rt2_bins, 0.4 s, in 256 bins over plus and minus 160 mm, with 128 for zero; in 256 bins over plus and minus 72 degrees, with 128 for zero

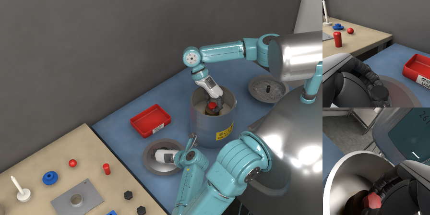R 441 4 173, 0 2 -100, -99 -13 0, 23, tips 16 27 124, 23 65 126, 4 65 125. L 456 235 47, 62 -35 -71, -49 -87 0, 24, tips 15 -28 124, 21 -66 125, 4 -66 125. Base. Camera -305 686 1283, 58 -34 -74, -57 -82 -6

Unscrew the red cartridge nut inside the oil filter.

0 128 128 128 128 128 187 232 128 128 128 128 128 128 128 128 128 128 128 128 128 128 128 232 129 128 128 128 128 128 128 128 128 128 128 128
